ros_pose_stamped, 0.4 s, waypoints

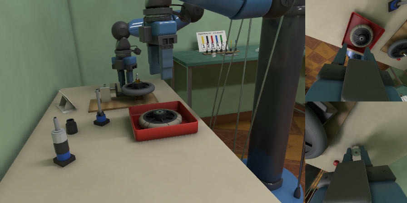R 474 -258 29, 0 0 -100, 61 -79 0, 28. L 501 129 165, 0 0 -100, 0 -100 0, 54. Base. Camera 754 642 298, -38 -86 -35, -90 42 -6
right_pose: {position: {x: 0.4742, y: -0.2578, z: 0.0293}, orientation: {x: -0.946, y: -0.323, z: 0.000, w: 0.000}}
right_gripper: {position: 0.0280}
left_pose: {position: {x: 0.5005, y: 0.1289, z: 0.1646}, orientation: {x: 1.000, y: 0.000, z: -0.001, w: 0.000}}
left_gripper: {position: 0.0544}
base: {forward: 0.0000, left: 0.0000, turn_left: 0.000}

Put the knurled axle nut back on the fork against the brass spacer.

right_pose: {position: {x: 0.4742, y: -0.2578, z: 0.0993}, orientation: {x: -0.789, y: -0.614, z: 0.000, w: 0.001}}
right_gripper: {position: 0.0000}
left_pose: {position: {x: 0.5001, y: 0.1293, z: 0.1642}, orientation: {x: 1.000, y: 0.000, z: 0.000, w: 0.000}}
